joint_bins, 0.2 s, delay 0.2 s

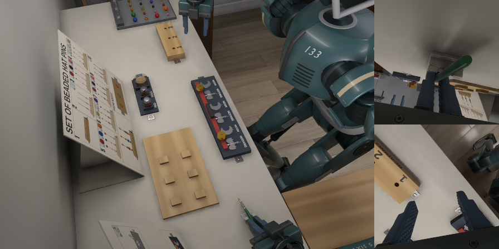R joints 130 74 -110 122 -72 99 -15, 347 -315 132, 1 0 -100, -89 46 -1, 60. L joints 77 92 -92 95 -33 70 -95, 383 378 21, 16 -80 -58, 98 19 0, 8. Torso joints 247. Base. Camera 612 661 843, -14 -61 -78, -97 25 -3

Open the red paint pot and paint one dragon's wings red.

125 121 128 125 129 124 128 140 130 129 131 129 127 131 133 1 128 128 128 128
